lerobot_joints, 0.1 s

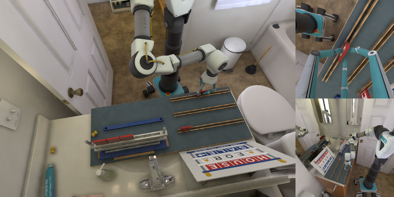R joints 62 29 -102 116 56 -80 109, 406 -18 67, 0 -1 -100, 96 -27 0, 16, tips 0 -14 199, 13 7 200, -13 8 199. Torso joints 534. Base. Camera 737 -507 945, -45 16 -88, 42 90 -5
{"j1.pos": 62.3, "j2.pos": 29.3, "j3.pos": -102.1, "j4.pos": 116.2, "j5.pos": 56.4, "j6.pos": -79.8, "j7.pos": 108.7, "grip.pos": 9, "thumb_x.pos": 0.0, "thumb_y.pos": -13.8, "thumb_z.pos": 199.4, "index_x.pos": 12.8, "index_y.pos": 7.0, "index_z.pos": 199.6, "middle_x.pos": -13.3, "middle_y.pos": 7.7, "middle_z.pos": 199.4, "t1.pos": 534.3, "forward.pos": 0.0, "left.pos": 0.0, "turn_left.pos": 0.0}

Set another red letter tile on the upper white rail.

{"j1.pos": 62.3, "j2.pos": 29.3, "j3.pos": -102.1, "j4.pos": 116.2, "j5.pos": 56.4, "j6.pos": -79.8, "j7.pos": 108.7, "grip.pos": 3, "thumb_x.pos": 0.0, "thumb_y.pos": -6.4, "thumb_z.pos": 197.4, "index_x.pos": 3.9, "index_y.pos": 2.1, "index_z.pos": 196.6, "middle_x.pos": -4.3, "middle_y.pos": 2.7, "middle_z.pos": 196.4, "t1.pos": 534.3, "forward.pos": 0.0, "left.pos": 0.0, "turn_left.pos": 0.0}
